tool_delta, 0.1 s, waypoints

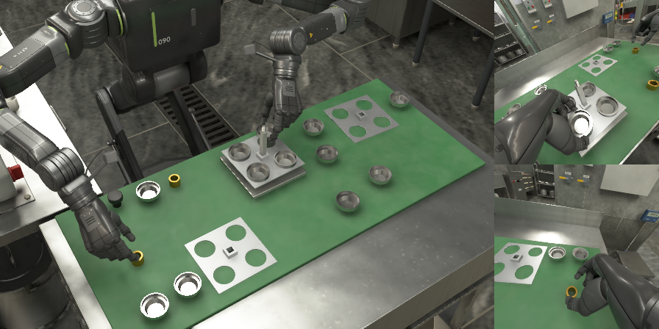R -236 1010 736, 45 88 14, 29 0 -96, 23, tips 15 20 125, 15 73 126, 6 43 74, -10 40 66, -21 40 60. L 60 987 1080, -33 94 -10, -30 0 96, 33, tips 15 -13 124, 15 -78 125, 6 -44 65, -10 -42 58, -21 -41 52. Base. Camera 1079, 1 72 70, 100 -1 0

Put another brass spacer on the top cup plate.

R491501518500500500499t500500500i500500500m500500500r500500500l500500500 L496499512500500500486t501491500i501509499m500500500r500499499l500500499 B500500501
